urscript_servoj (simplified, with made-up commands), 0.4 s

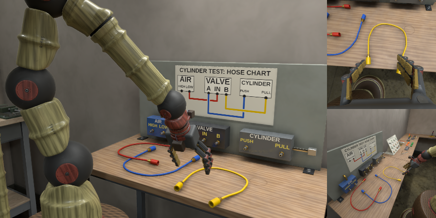R joints 59 -19 23 135 55 28 84, 325 -278 119, 52 -12 -84, -17 -98 3, 100. Torso joints 126. Base. Camera -592 -462 513, 93 29 -21, 30 -96 -1
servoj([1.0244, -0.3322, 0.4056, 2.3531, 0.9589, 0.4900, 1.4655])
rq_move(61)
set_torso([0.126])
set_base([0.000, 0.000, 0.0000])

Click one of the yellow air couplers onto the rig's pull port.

servoj([0.7797, -0.1066, 0.1631, 2.3335, 0.2695, 0.5676, 2.3166])
rq_move(165)
set_base([0.000, 0.000, 0.0001])
